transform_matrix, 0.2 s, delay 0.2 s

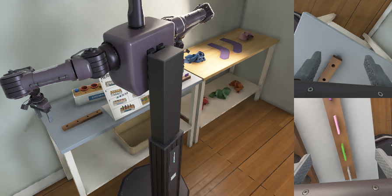R 246 -574 116, 0 0 -100, -95 31 0, 110. L 463 368 157, 0 0 -100, 96 28 0, 75. Base. Camera -640 667 985, 56 -58 -59, -73 -68 -4
right matrix: -0.308 -0.951 -0.001 0.246 -0.951 0.308 0.002 -0.574 -0.002 0.001 -1.000 0.116; gripper: 0.110
left matrix: -0.277 0.961 0.001 0.463 0.961 0.277 -0.003 0.368 -0.003 0.000 -1.000 0.157; gripper: 0.075
base: 0.000 0.000 0.000

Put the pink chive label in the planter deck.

right matrix: -0.190 -0.982 0.000 0.237 -0.982 0.190 0.003 -0.619 -0.003 0.000 -1.000 0.086; gripper: 0.050
left matrix: -0.277 0.961 0.001 0.463 0.961 0.277 -0.003 0.367 -0.003 0.000 -1.000 0.157
